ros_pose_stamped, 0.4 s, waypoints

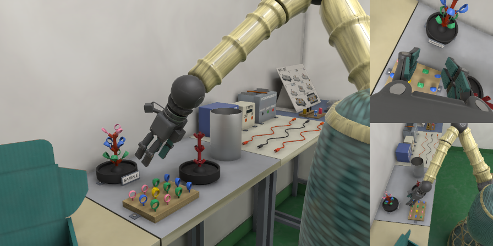R 672 -68 946, 56 6 -82, 9 -100 -1, 62. Camera 41 515 1261, 63 -73 -26, -76 -65 -2
pose: {position: {x: 0.6722, y: -0.0684, z: 0.9463}, orientation: {x: -0.954, y: -0.039, z: -0.297, w: 0.017}}
gripper: {position: 0.0620}

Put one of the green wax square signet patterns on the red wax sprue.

pose: {position: {x: 0.6652, y: -0.0665, z: 0.9047}, orientation: {x: -0.954, y: -0.042, z: -0.297, w: 0.014}}
gripper: {position: 0.0275}
